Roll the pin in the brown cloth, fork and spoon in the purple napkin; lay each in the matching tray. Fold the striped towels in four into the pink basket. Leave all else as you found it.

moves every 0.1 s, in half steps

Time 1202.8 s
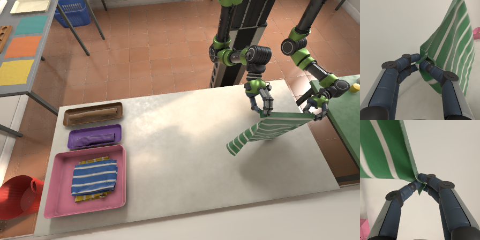C564 R584648331517507402539408500000t500496646i512504647m488506647e557681449 L665692347448490415422547542000t500505642i512493645m488493645e668681463

R543450497487508540500 L480550497501496504500
R541450497487508540500 L474546496501496504500
R541450497487508540500 L468544495501498506500
R541450499489508543500 L461540491501498506500
R541450497489508543500 L457536489501498506500
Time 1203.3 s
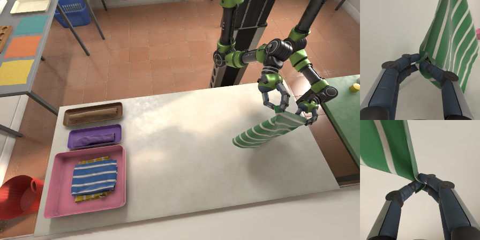C564 R593638330510503401565424504000t500496646i512504647m488506647e564680440 L660702345451488414419543540000t500505642i512493645m488493645e667681463

R541448497489508543500 L453528490501498506500
R541450497489508541500 L449520489501498506500
R541450499491510541500 L445514491501498506500
R541450499491510541500 L443512488501498506500
R541450499493510541500 L441510488501498506500
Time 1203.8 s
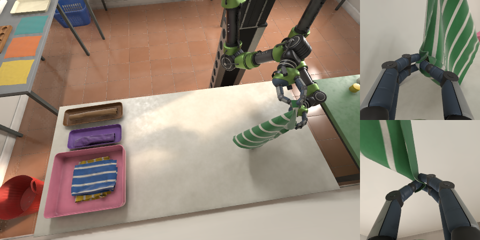C564 R601628329504499400583445504000t500497646i512504647m488506647e573678432 L650707343453487413417539539000t500505642i512493645m488493645e667681463

R539452498493510539500 L441506488
R531462499494508534500 L449502491499498504500
R522472500496506526500 L460502495
R512482500 L476502498
hold
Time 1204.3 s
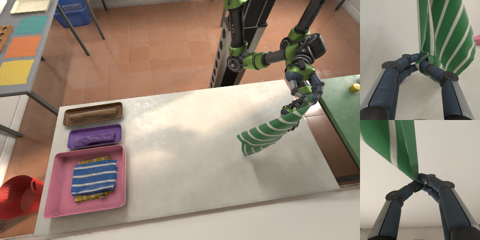C564 R608620328499495400595468500000t500497646i512504647m488506647e580675428 L639708340454485412415536538000t500505642i512493645m488493645e666681463

hold
hold
hold
hold
L499498504500500502500t500492496i500508496m500508496
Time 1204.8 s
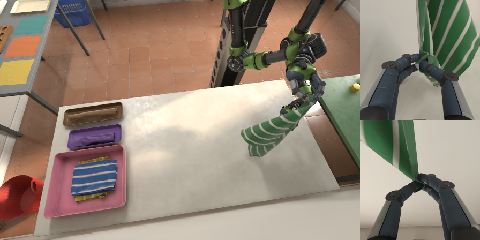C564 R608620328499495400595469500000t500497646i512504647m488506647e580675428 L639708340454485412415536538000t500505642i512493645m488493645e666681463

R497498504 Lt500502500i500499499m500500499
Lt500514503i500489501m500489501
L500500502t500519503i500485501m500484501
Lt500518503i500485502m500484502
Lt500510501i500491501m500491501
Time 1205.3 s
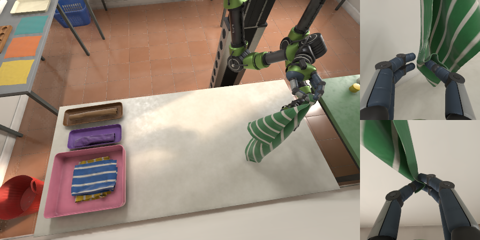C564 R608619328499495400595469500000t500497646i512504647m488506647e580675428 L639708340455485412415535538024t500521645i512480646m488480646e666681463

Lt500503500
Li500499500
hold
hold
hold
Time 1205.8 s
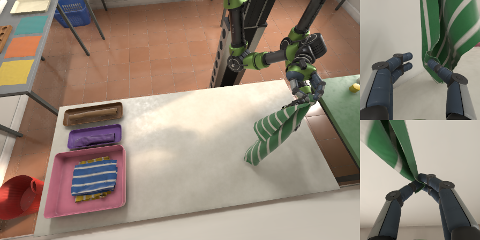C564 R608620328499495400595469500000t500497646i512504647m488506647e580675428 L639708340454484412415536538030t500524645i512477647m488477647e666681463

hold
hold
hold
hold
L504498511502500500500
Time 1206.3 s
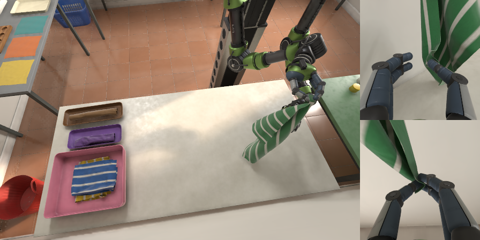C564 R608620328499495400595469500000t500497646i512504647m488506647e580675428 L639708340454484412415536538030t500524645i512477647m488477647e666681463

L511498520506500501500t500501500i500499500m500499500
L518498536508500503500
L525498547510498504500m500498500
L523496555511496506500t500501500i500499500
L517498556511494506500
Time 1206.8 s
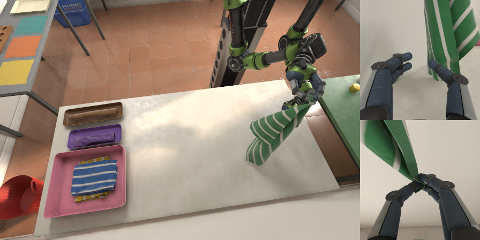C564 R608620328499495400595469500000t500497646i512504647m488506647e580675428 L643708347456489411414532539032t500525645i512476647m488476647e665681470

L508498552511496506500
L498500548511496508500t500499500i500501500m500501500
L490506545512494510500
L483514544516494513500t500499500
L473522542518492515500t500499500m500501500
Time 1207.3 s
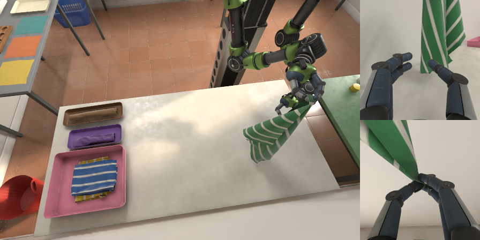C564 R608620328499495400595469500000t500497646i512504647m488506647e580675428 L643709357460495409410522538032t500525645i512476647m488476647e662681481

L465528539519490519500i500501500
L456534535519490519500t500496499i500504499m500504499
L452536531519490519500t500501500i500501500m500501500
L458532523517494517500t500497499i500503499m500503499
L465524516514496512500t500500501i500499500m500499500
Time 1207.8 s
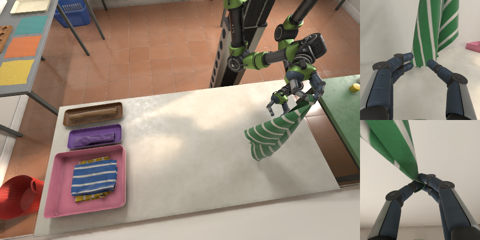C564 R608620328499495400595469500000t500497646i512504647m488506647e580675428 L635716363466503406406505534028t500523645i512478646m488478646e663679489

L478514511m500499500
Lm500499501
hold
L500498502500500500500
L500498502
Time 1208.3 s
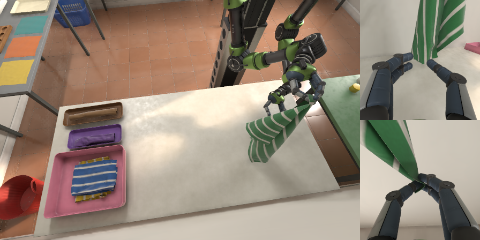C564 R608620328499495400595469500000t500497646i512504647m488506647e580675428 L632718365467505406406500533028t500523646i512478646m488477647e664679490

hold
hold
hold
hold
hold
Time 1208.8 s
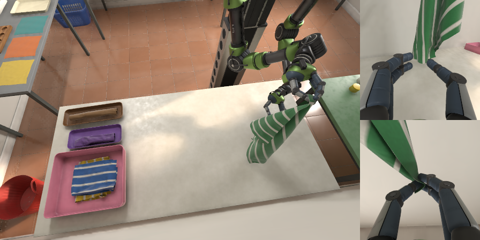C564 R608620328499495400595469500000t500497646i512504647m488506647e580675428 L633718365467505406406500533028t500523646i512478646m488478647e664679490

hold
hold
hold
hold
hold
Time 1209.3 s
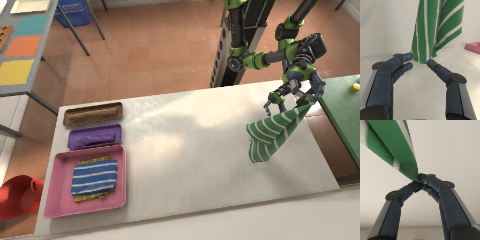C564 R608620328499495400595469500000t500497646i512504647m488506647e580675428 L633718365467505406406500533028t500523646i512478646m488478647e664679490

hold
hold
hold
hold
hold
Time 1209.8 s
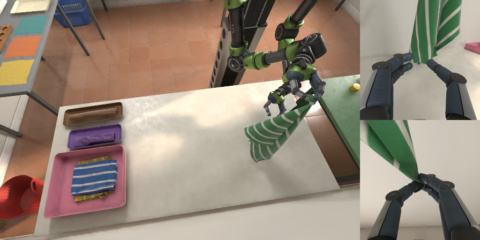C564 R608620328499495400595469500000t500497646i512504647m488506647e580675428 L633718365467505406406500533028t500523646i512478646m488478647e664679490

hold
hold
hold
hold
hold
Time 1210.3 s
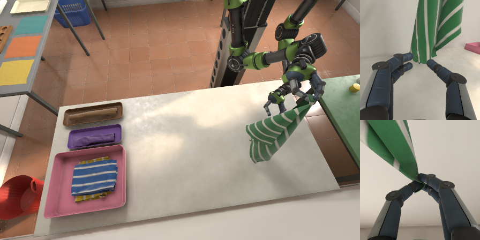C564 R608620328499495400595469500000t500497646i512504647m488506647e580675428 L633718365467505406406500533028t500523646i512478646m488478647e664679490

hold
hold
hold
hold
hold
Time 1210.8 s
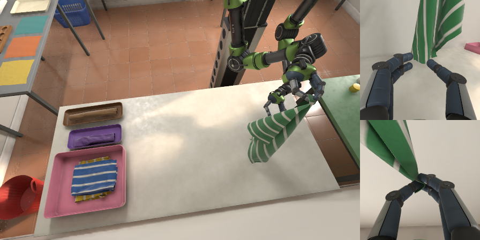C564 R608620328499495400595469500000t500497646i512504647m488506647e580675428 L633718365467505406406500533028t500523646i512478646m488478647e664679490

hold
hold
hold
R498498502500500502500 L497500504496498501500
R498496502 L495502505489494504500
R498494502 L492504509481490505500
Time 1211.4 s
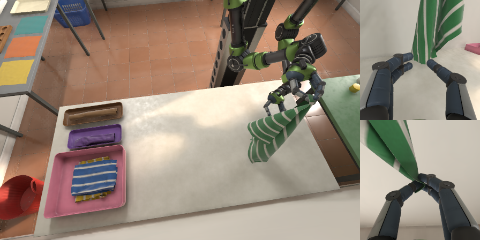C564 R608620328499495400595469500000t500497646i512504647m488506647e580675428 L632718365468503405405500532028t500523646i512478646m488478647e664679490

R500490502 L490506511475486504500
R499490504498500500500 L492506511471484501500
R499488504 L490506511470482497500
R499490504 L490506511473480493500
R500488502498500500500 L490508512475480490500i500501500m500501499
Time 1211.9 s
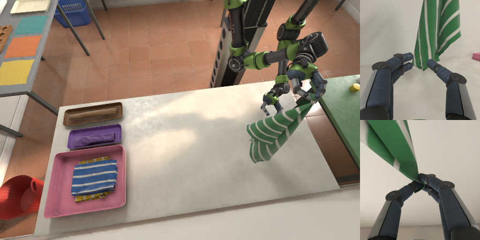C564 R608618328499494400595469500000t500497646i512504647m488506647e581675427 L631719366479484404402505521028t500523646i512478646m488478647e666679488

R499490504496500499500 L490508511478480486500
R499490504 L490506511481482483500
R499490504 L488504508483482481500
R499490504498500500500 L488504508485484479500
R499490504 L489504506486484477500
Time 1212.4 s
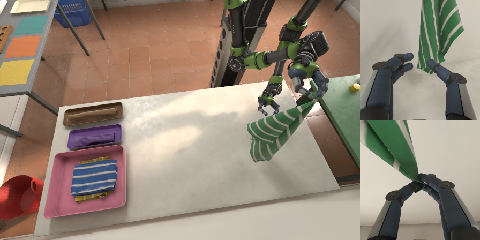C564 R609616328499493400595469501000t500497646i512504647m488506647e582674427 L629720368490472405402519505027t500523646i512479646m488479646e669680487

R499490504496500499500 L489504506488486476500
R499490504 L489504506492486474500
R499490504 L489504506494486475500
R499490504498500502500 L489504506496488475500
R501488504 L489504506496490475500
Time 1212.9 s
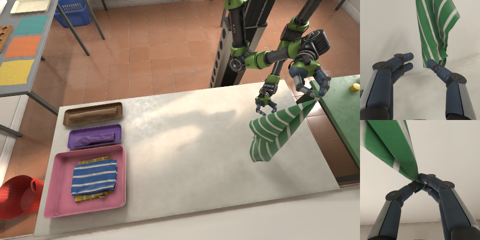C564 R609614328499491400595469501000t500497646i512504647m488506647e582674427 L628721369494468406406534494027t500523646i512479646m488479646e671680486

R501490504496500499500 L489504504498492475500
R501490504 L489504504500492476500
R501490504 L489502502502492476500
R501490504498500500500 L489502502502494476500
R501490504 L489502502504496478500
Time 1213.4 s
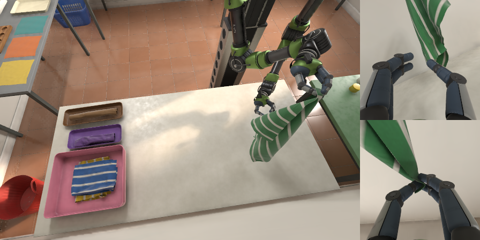C564 R609612329499489401595469502000t500497646i512504647m488506647e583674426 L626722369494468405414550488027t500523646i512479646m488479646e673679487

R501492504498500502500 L489504504506496479500
R501492504 L489502502507496481500
R501492504498500502500 L489502502507496481500
R501492504498500500500 L488500500509498483500
R501492504 L489502502511498486500
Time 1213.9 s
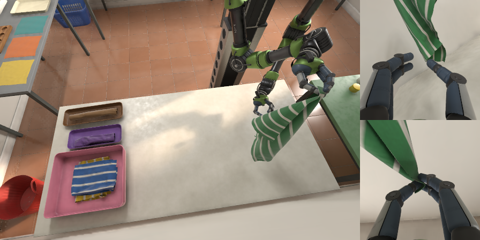C564 R610611329499488401595469502000t500497646i512504647m488506647e583673426 L624723369492473404423563488027t500523646i512479646m488479646e675679489

R501492504498500500500 L490502500511496486500
R501492504 L490502500511496486500t500498499
R501492506498500500500 L488502498511498484500t500499499m500501500
R503492507498500500500 L486502498511498484500t500499500
R503492507 L484504499513498482500
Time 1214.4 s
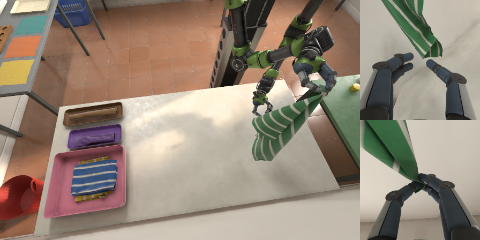C564 R611609330499487401595469503000t500497646i512504647m488506647e584673426 L621724369491482402432573493026t500522645i512479646m488479646e677678489

R505492507496500499500 L486502498509496481500
R505492509 L487500496508494479500
R507492509 L489500494506492477500
R507492509 L487500494504492474500
R507492509498500500500 L487502494504492474500
